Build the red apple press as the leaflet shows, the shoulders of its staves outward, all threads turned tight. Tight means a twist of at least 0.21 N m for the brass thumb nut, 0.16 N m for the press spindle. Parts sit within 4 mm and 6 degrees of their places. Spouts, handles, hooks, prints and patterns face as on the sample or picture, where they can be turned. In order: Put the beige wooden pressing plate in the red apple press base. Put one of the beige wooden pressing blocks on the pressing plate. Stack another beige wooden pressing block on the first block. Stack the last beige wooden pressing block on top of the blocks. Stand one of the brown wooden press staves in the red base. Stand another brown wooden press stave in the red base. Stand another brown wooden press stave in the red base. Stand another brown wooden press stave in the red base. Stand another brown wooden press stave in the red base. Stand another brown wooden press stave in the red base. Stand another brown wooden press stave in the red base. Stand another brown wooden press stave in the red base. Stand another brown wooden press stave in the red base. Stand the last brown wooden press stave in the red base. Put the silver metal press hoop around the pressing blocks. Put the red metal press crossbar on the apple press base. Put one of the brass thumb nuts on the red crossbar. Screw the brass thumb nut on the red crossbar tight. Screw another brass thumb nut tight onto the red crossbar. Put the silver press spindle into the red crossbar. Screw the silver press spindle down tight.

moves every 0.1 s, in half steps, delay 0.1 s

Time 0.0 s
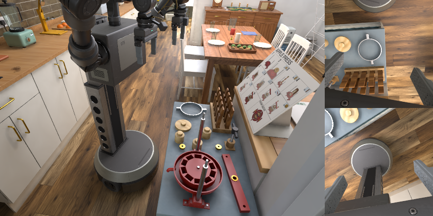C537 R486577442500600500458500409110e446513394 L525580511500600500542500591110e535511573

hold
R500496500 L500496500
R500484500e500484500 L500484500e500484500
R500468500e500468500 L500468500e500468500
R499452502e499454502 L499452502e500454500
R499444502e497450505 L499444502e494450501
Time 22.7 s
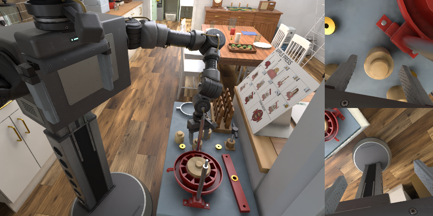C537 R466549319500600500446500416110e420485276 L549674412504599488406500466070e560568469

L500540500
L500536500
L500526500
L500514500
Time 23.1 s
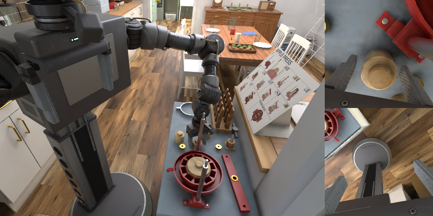C537 R467549319500600500446500416110e420485276 L549681412504599488406500466070e559573468

hold
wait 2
L500498500500500500460
L500500500500500500460
L500500500500500500460
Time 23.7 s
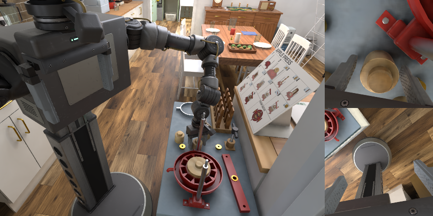C537 R467549319500600500446500416110e420485276 L549683412504599488406500466070e559575468

L498500499500500500460
L498498499500500500460
L500498500500500500490
L500500500500500500490
L500500500500500500490
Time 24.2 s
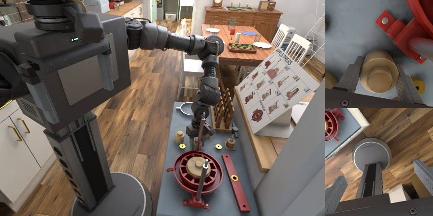C537 R467549319500600500446500416110e420485276 L549683412504599488406500466049e559575468

hold
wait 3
L500476500
L500450500e507462507
L500418500
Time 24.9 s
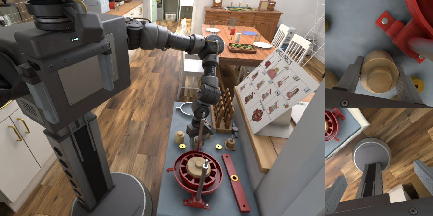C537 R467549319500600500446500416110e420485276 L549680412504599488406500466049e559574468

L498400499
L498386499
L499384497
Re502500501 L499382494e500418510
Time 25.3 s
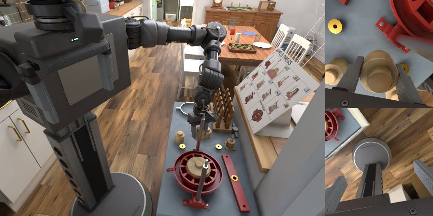C537 R466549319500600500446500416110e420485276 L549660412505599488406500466049e561562471

L499380494e498416503
L497382493e494418501
L498380489e492420504
L496382485e489422498
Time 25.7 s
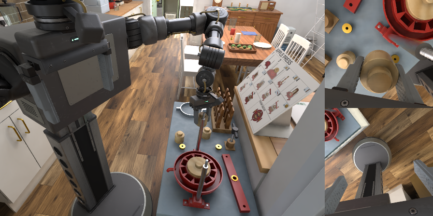C537 R467549319500600500446500416110e420485276 L548637411505599488406500466049e560546473

L496384481e486420495
L495384472e485420487
L493388461e484418474
L489402442e482410452
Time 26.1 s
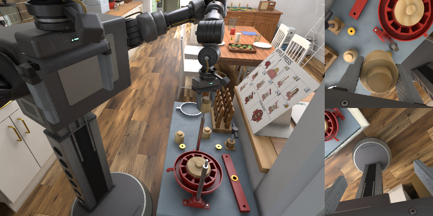C537 R467549319500600500446500416110e420486276 L548614407505599488406500466049e557530472

L485418422e484416428
L483450404e491444407
L483482394e499474395
L483522397e505504390
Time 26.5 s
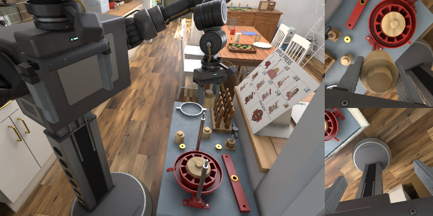C537 R466549319500600500446500416110e420485276 L545600391504599488406500465049e555515459

L485552405e509526395
L486580428e514550412
L492600448
L495610468
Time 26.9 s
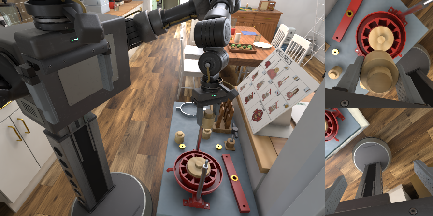C537 R466549319500600500446500416110e420485276 L542611373504599489406500466049e556519438

L496618481
L498618489
L499620494
L501610496
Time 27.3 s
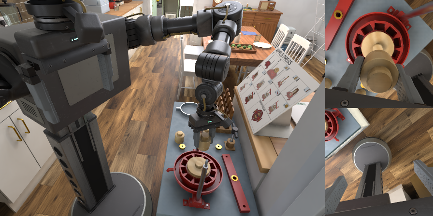C537 R467549319500600500446500416110e420485276 L542634369504599489406500466049e559535428

L500598500
L500576500
L499556502
L499530502
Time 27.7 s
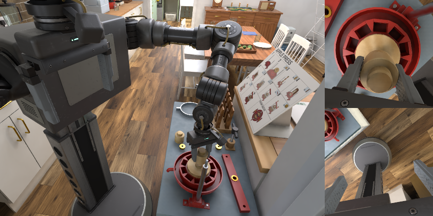C537 R467549319500600500446500416110e420485276 L542652369504599488406500466049e560551425

L499510502
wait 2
L500500500
L500504500
L500508500
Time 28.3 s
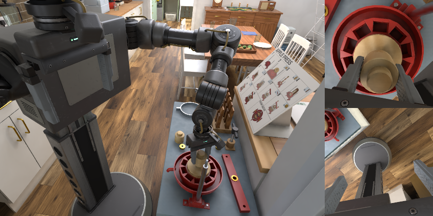C537 R466549319500600500446500416110e420486276 L542655369505599488406500466049e560554425

L500510500
L500510500
L500512500
L499512502
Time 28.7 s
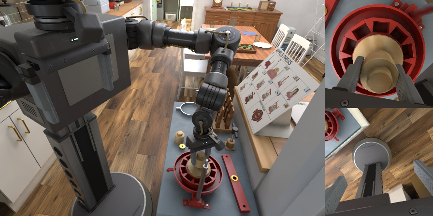C537 R467549319500600500446500416110e420486276 L542657369504599488406500466049e560555424

L499512502
L500512500
L500512500
L500512500
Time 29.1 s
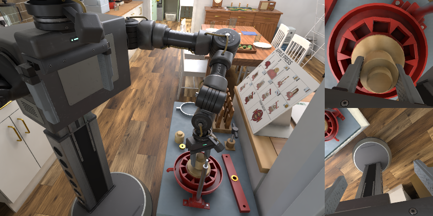C537 R467549319500600500446500416110e420485276 L542659369504599488406500466049e560557424

hold
hold
L500502500500500500511
hold
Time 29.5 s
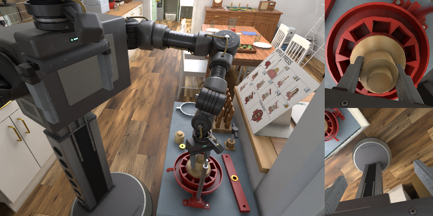C537 R466549319500600500446500416110e420485276 L542661369505599488406500466049e560559424

hold
hold
hold
hold
L499476502500500500510
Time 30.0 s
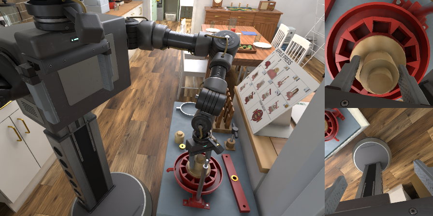C537 R467549319500600500446500416110e420486276 L542661369505599488406500466060e560559424

L499450502
L503420502
L504402508e502422518
L517394524502498501500e502414536
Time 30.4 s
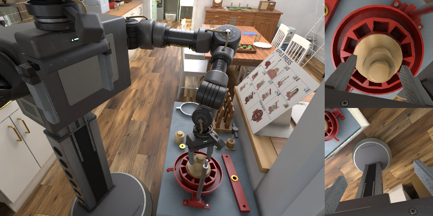C537 R467549319500600500446500416110e420486276 L542652369505599488406500466070e561553425

L528402544503498502500
L539426570505498503500
L543452593505498503500
L530476608506496502500
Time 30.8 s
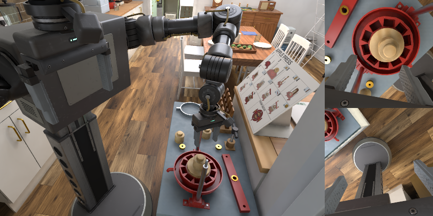C537 R466549319500600500446500416110e420485276 L547633377504599490406500465070e561538436

L509490615506496502500
L478502611506496502500e497494590
L454510607
L437522600506496502500
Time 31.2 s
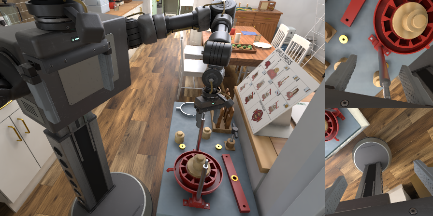C537 R467549319500600500447500416110e420485276 L549630399503600493407500462070e561536457

L431534594506496502500
L434554579505496503500
L439574568505498503500
L451594551505498503500e507578500
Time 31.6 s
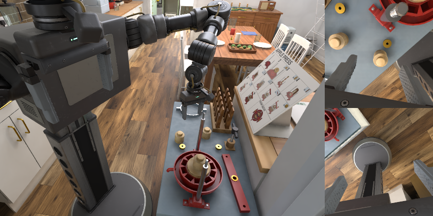C537 R466549319500600500446500416110e420486276 L536637417502600496408500460070e561541467

L465602537504496501500e506582492
L477604523504496501500e503588495
L488596514e494592508
L495576507502500501500e490576510
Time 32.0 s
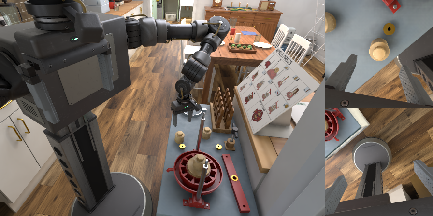C537 R467549319500600500446500416110e420485276 L528656425501600499409500458070e562557467

L498554503
L500526500
L498510499
hold
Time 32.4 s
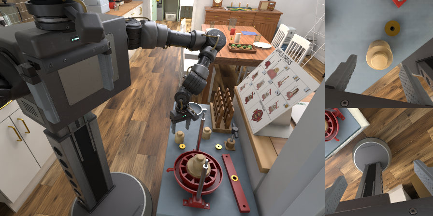C537 R467549319500600500446500416110e420485276 L527668426500600500409500458070e560569468

hold
hold
L500512500
L500526500
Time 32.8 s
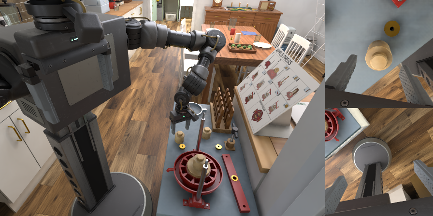C537 R467549319500600500446500416110e420485276 L527668426500600500409500458070e560569468

L500540500
L498544499
L498540499
L500530500
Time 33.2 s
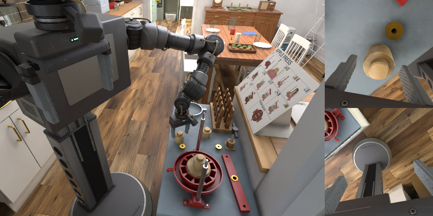C537 R467549319500600500446500416110e420485276 L527676426500600500409500458070e559574468

L499516502
hold
hold
hold
L500500500500500500460
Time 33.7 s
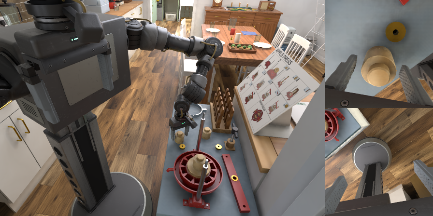C537 R466549319500600500446500416110e420485276 L527679426500600500409500458070e559577468

L500500500500500500460
L500500500500500500460
L500500500500500500460
L498500499500500500490
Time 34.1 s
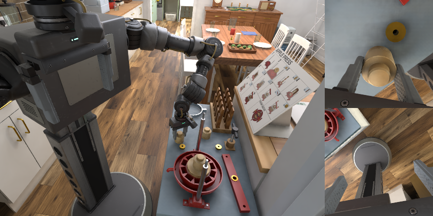C537 R467549319500600500446500416110e420485276 L527679426500600500409500458048e559577468

L500500500500500500490
L500500500500500500490
L500500500
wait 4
L495480494
L487458484
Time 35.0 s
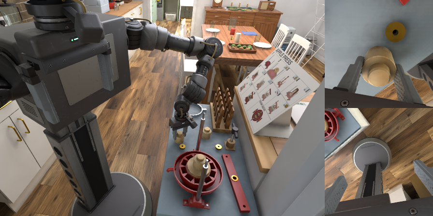C537 R467549319500600500446500416110e420485276 L527679426500600500409500458048e559577468

L477436460
L468424437e522450397
L474414414
L490408401
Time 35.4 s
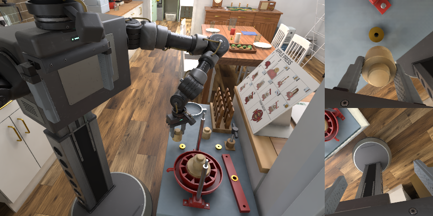C537 R467549319500600500446500416110e420485276 L522666417500600499409500458048e562571458

L507408398
L518410399
L531414398
L541422397
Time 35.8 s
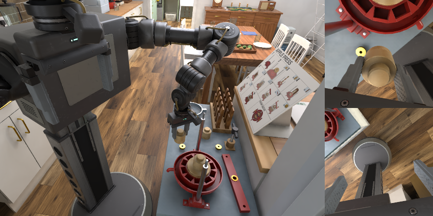C537 R466549319500600500446500416110e420485276 L524648397500600500409500458048e563555437

L554436396
L563450397e486456457
L563474412e487472459
L555494431
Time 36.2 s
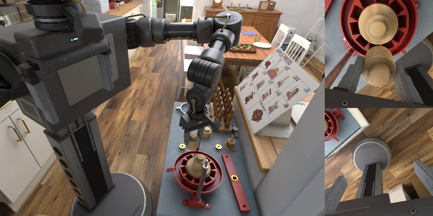C537 R466549319500600500446500416110e420485276 L535636376500600500409500458048e560543427

L534518460
L518528484
L504524498
hold
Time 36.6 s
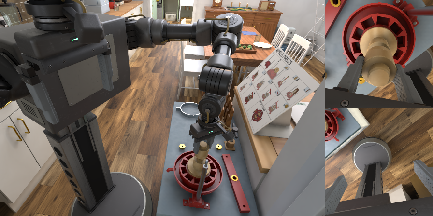C537 R467549319500600500446500416110e420486277 L542639369500600500409500458048e559544421

hold
hold
L500500500
hold
L499504502
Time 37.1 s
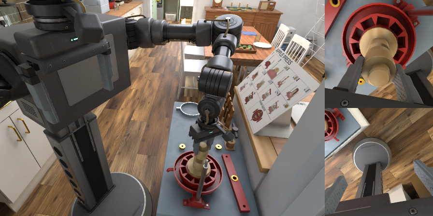C537 R466549319500600500446500416110e420486277 L541640369500600500409500458048e559545421

L499508502
L499510502
L500510500
L500512500
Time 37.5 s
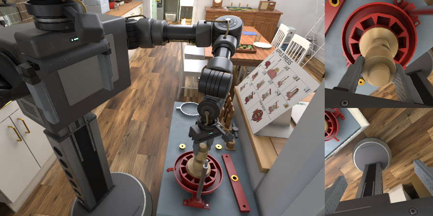C537 R467549319500600500446500416110e420486277 L541641369500600500409500458048e559546421

L500512500
L500512500
L500512500
L500512500
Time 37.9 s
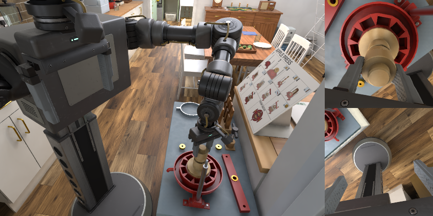C537 R467549319500600500446500416110e420486277 L542644369500600500409500458048e559548421

L499512502
L499508502
hold
hold
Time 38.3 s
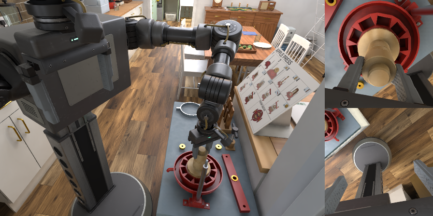C537 R466549319500600500446500416110e420486277 L541646369500600500409500458048e559549420

L500502500500500500512
hold
hold
hold
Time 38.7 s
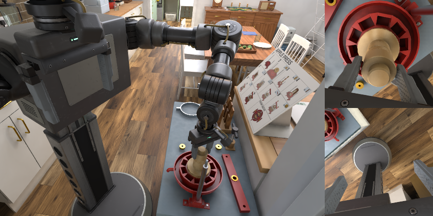C537 R466549319500600500446500416110e420486277 L541646369500600500409500458060e559549420

hold
hold
L500478500500500500510
L502458501
L507442505
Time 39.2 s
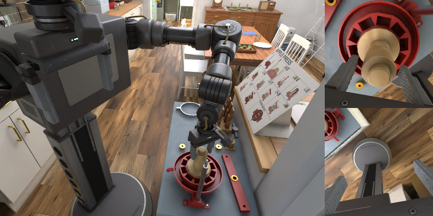C537 R467549319500600500446500416110e420486277 L541645369500600500409500458070e559549421

L514442512
L537448530
L563464550
L584486572e514480582
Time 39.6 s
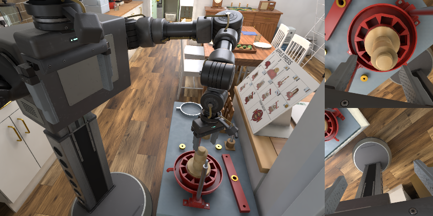C537 R466549319500600500446500416110e420486277 L545634372500600500409500458070e560541426

L591504586e515494592
L584528594500506500500
L569550593500512500500
L553566599500520500500
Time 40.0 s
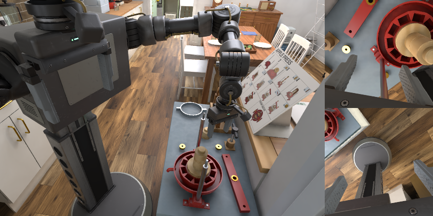C537 R467549319500600500447500415110e420485276 L561634388500600500409500459070e562540443

L538572601500522500500
L518570609501518498500
L502564610501512498500
L489560616e485526596
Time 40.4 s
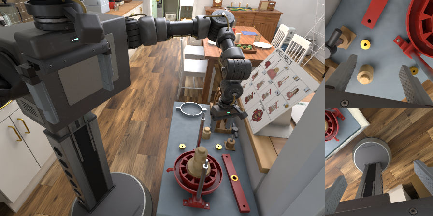C537 R467549319500600500446500416110e420485276 L569648408499600500404500471070e563548460

L483558610e481534596
Re498502503 L481556589e477546584
L483558564e481544560
L490550537
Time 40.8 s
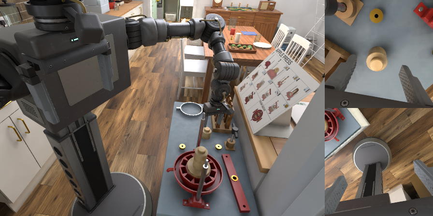C537 R466549319500600500446500416110e420486277 L566660429500600500403500474070e559556479

L495544514
L499524502
hold
L500500500
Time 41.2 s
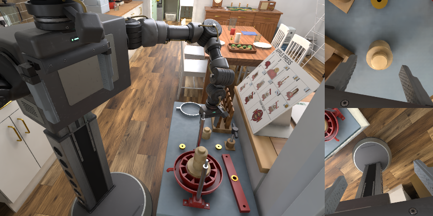C537 R467549319500600500446500416110e420486277 L565668434500600500403500474070e557561481

hold
hold
L500514500
L498528499
